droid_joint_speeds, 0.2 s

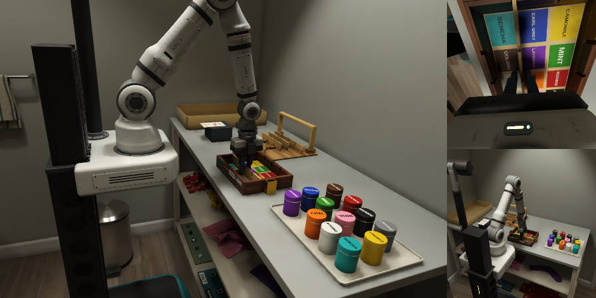R joints 7 34 134 0 12 -99, 429 -48 38, 1 0 -100, 100 2 1, 18. Torso joints 591. Base. Camera -27 -955 497, 35 87 -36, 93 -36 4

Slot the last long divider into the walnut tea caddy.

[0.00, -0.27, 0.04, 0.03, 0.20, -0.02, 0.83, 0.001, 0.000, 0.000, 0.00]
